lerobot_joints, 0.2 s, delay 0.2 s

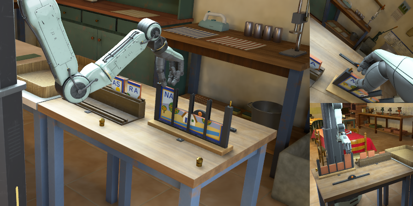R joints 28 15 113 6 -88 -12, 594 -230 198, 4 -7 -100, 97 -25 5, 24, tips 19 35 148, 31 78 150, 9 77 150, -13 48 80. Torso joints 712. Base. Camera -867 -949 718, 83 44 -35, 49 -87 7
{"j1.pos": 27.9, "j2.pos": 14.6, "j3.pos": 113.4, "j4.pos": 5.9, "j5.pos": -88.1, "j6.pos": -12.2, "grip.pos": 21, "thumb_x.pos": 19.3, "thumb_y.pos": 34.7, "thumb_z.pos": 148.3, "index_x.pos": 30.9, "index_y.pos": 77.8, "index_z.pos": 149.7, "middle_x.pos": 8.7, "middle_y.pos": 77.3, "middle_z.pos": 149.8, "ring_x.pos": -13.2, "ring_y.pos": 48.4, "ring_z.pos": 79.6, "t1.pos": 711.5, "forward.pos": 0.0, "left.pos": 0.0, "turn_left.pos": 0.0}

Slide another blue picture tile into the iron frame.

{"j1.pos": 21.8, "j2.pos": 16.5, "j3.pos": 118.7, "j4.pos": 2.5, "j5.pos": -95.3, "j6.pos": -7.6, "grip.pos": 21, "thumb_x.pos": 19.3, "thumb_y.pos": 34.9, "thumb_z.pos": 148.3, "index_x.pos": 30.9, "index_y.pos": 77.7, "index_z.pos": 149.7, "middle_x.pos": 8.7, "middle_y.pos": 77.5, "middle_z.pos": 149.9, "ring_x.pos": -13.2, "ring_y.pos": 48.4, "ring_z.pos": 79.8, "t1.pos": 711.4, "forward.pos": 0.0, "left.pos": 0.0, "turn_left.pos": 0.0}
